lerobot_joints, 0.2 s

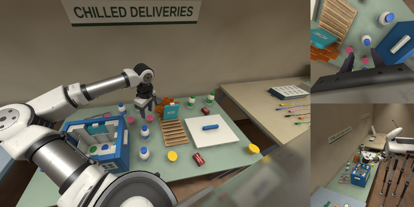R joints -44 104 78 124 71 93 65, 599 -131 240, -1 1 -100, -55 83 1, 50. Torso joints 604. Base. Camera 246 -32 659, 66 -28 -70, -39 -92 0
{"j1.pos": -44.2, "j2.pos": 103.9, "j3.pos": 77.6, "j4.pos": 123.6, "j5.pos": 71.2, "j6.pos": 92.8, "j7.pos": 65.0, "grip.pos": 45, "t1.pos": 603.9, "forward.pos": 0.0, "left.pos": 0.0, "turn_left.pos": 0.0}

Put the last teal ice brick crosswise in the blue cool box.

{"j1.pos": -34.3, "j2.pos": 102.8, "j3.pos": 79.5, "j4.pos": 117.9, "j5.pos": 73.4, "j6.pos": 93.7, "j7.pos": 78.1, "grip.pos": 45, "t1.pos": 603.9, "forward.pos": -0.2, "left.pos": 0.0, "turn_left.pos": 0.0}
